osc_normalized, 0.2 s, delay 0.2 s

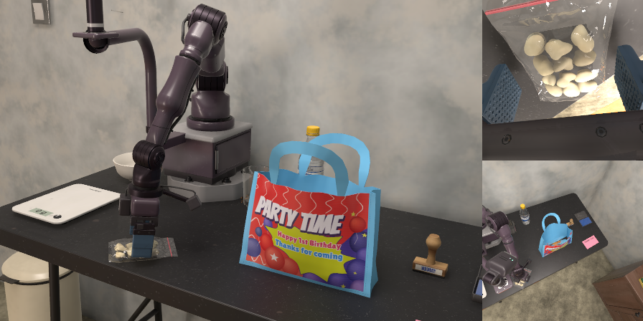R 101 -419 31, -9 -8 -99, 68 -73 -1, 94. Camera 762 -1182 504, -47 83 -29, 87 50 2

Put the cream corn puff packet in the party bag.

[0.000, -0.002, -0.023, 0.000, 0.000, 0.000, -1.00]
